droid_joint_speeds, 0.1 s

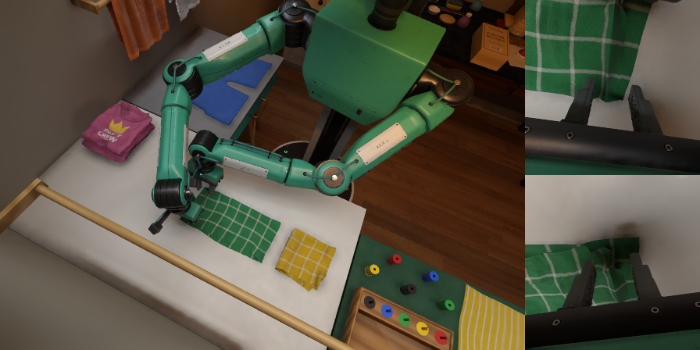R joints 74 29 -82 68 -98 89 29, 694 -208 814, -12 2 -99, 17 -99 -4, 40. L joints 66 -19 -78 56 49 -93 80, 590 -230 813, 18 6 -98, 16 -99 -3, 40. Torso joints 597. Base. Camera 866 102 1664, -45 -21 -87, -56 83 9

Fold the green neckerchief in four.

[0.00, 0.00, 0.00, 0.00, 0.00, 0.00, 0.00, 0.63, 0.23, 0.04, -0.37, 0.00, 0.44, 0.19, 0.15, 0.64, -0.001, 0.000, 0.000, 0.00]
